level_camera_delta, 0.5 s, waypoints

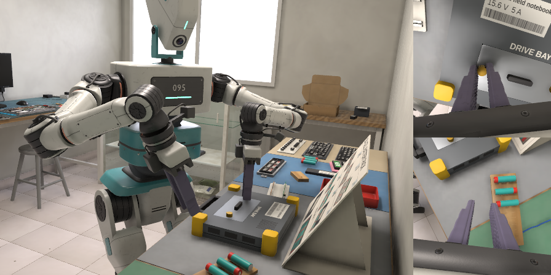R -21 342 773, 37 91 21, 50 0 -86, 28. L 147 434 1088, 0 100 0, 0 0 -100, 16. Base. Camera 492, 1 23 97, 100 -5 0

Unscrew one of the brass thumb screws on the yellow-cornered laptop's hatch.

R500500500 L500500500500426499515
